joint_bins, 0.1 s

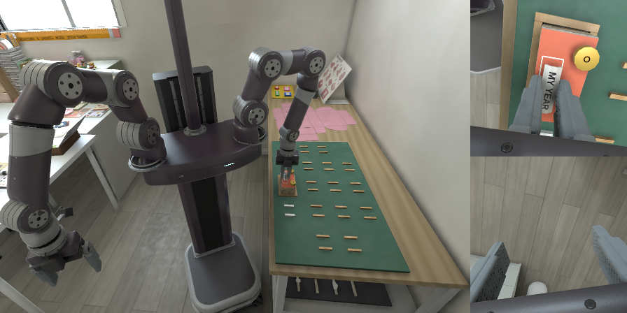R joints 38 11 44 92 0 34 -38, 340 -411 1034, 0 0 -100, 0 100 0, 94. L joints 91 21 62 115 0 -18 -116, 58 357 884, 0 0 -100, 42 91 0, 18. Torso joints 819. Base. Camera 792 -99 1621, -77 23 -59, 33 94 -5

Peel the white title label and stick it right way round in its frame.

128 128 128 128 128 128 128 255 128 130 129 126 128 127 128 46 128 128 128 128
